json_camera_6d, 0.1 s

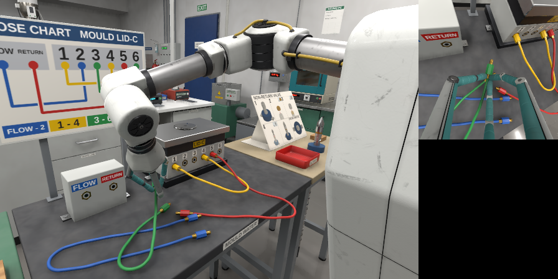R -148 137 657, -3 63 77, 100 4 1, 6, tips 0 -10 200, 5 6 199, -6 8 201. Base. Camera 429, 4 -95 -32
{"arm": {"position": [-0.148, 0.137, 0.657], "rotation": [0.027, -0.773, 0.633, 0.999, 0.039, 0.006], "gripper": 0.006, "thumb": [0.000, -0.010, 0.200], "index": [0.005, 0.006, 0.199], "middle": [-0.006, 0.008, 0.201]}, "base": [0.000, 0.000, 0.000]}

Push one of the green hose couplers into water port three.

{"arm": {"position": [-0.116, 0.123, 0.675], "rotation": [-0.201, -0.767, 0.610, 0.966, -0.050, 0.255], "gripper": 0.000, "thumb": [0.000, 0.006, 0.194], "index": [0.000, -0.010, 0.194], "middle": [-0.005, 0.003, 0.199]}, "base": [0.000, 0.000, 0.000]}
